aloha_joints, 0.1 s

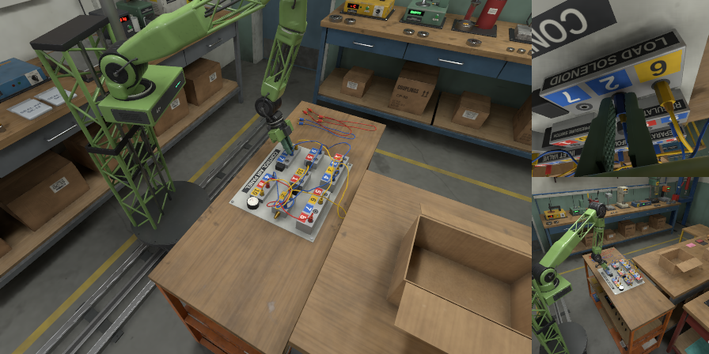R joints -6 60 134 25 -45 11, 721 1 36, 47 -25 -84, 45 89 -1, 13. Torso joints 816. Base. Camera 768 -945 883, -12 67 -73, 99 17 0
[-0.110, 1.054, 2.346, 0.434, -0.791, 0.190, 0.13, 0.816, 0.000, 0.000, 0.000]

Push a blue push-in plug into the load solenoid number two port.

[-0.110, 1.054, 2.346, 0.434, -0.792, 0.190, 0.25, 0.816, 0.000, 0.000, 0.000]
